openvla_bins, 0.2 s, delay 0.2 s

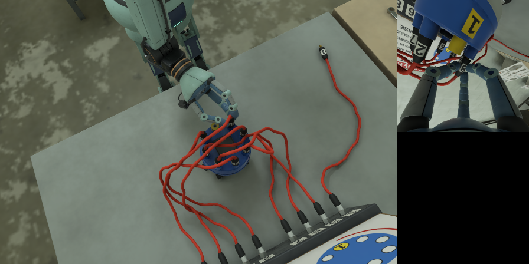R 74 -37 666, 68 72 -11, 73 -66 16, 13, tips 0 -15 148, 9 10 147, -12 10 148. Base. Camera 784, -11 -33 -94

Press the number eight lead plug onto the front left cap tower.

128 128 130 128 128 128 0 128 128 128 128 128 128 128 128 128 128 128 128
